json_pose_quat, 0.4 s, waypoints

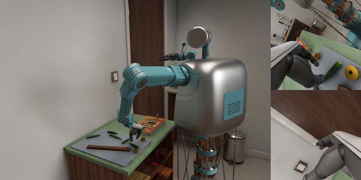R 463 -28 507, 37 93 -3, 90 -37 -23, 96, tips 15 -12 123, 21 106 124, 4 106 125. L 188 420 64, 27 4 -96, -19 98 -1, 15, tips 15 -26 124, 15 -68 125, 6 -44 74. Base. Camera -719 957 615, 83 -51 -23, -53 -85 -4
{"right": {"position": [0.463, -0.028, 0.507], "rotation": [0.452, -0.638, -0.331, -0.528], "gripper": 0.096, "thumb": [0.015, -0.012, 0.123], "index": [0.021, 0.106, 0.124], "middle": [0.004, 0.106, 0.125]}, "left": {"position": [0.188, 0.420, 0.064], "rotation": [0.139, -0.096, 0.986, 0.006], "gripper": 0.015, "thumb": [0.015, -0.026, 0.124], "index": [0.015, -0.068, 0.125], "middle": [0.006, -0.044, 0.074]}, "base": [0.000, 0.000, 0.000]}

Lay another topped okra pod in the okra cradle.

{"left": {"position": [0.185, 0.421, 0.023], "rotation": [0.138, -0.088, 0.986, 0.010], "thumb": [0.015, -0.025, 0.124]}}
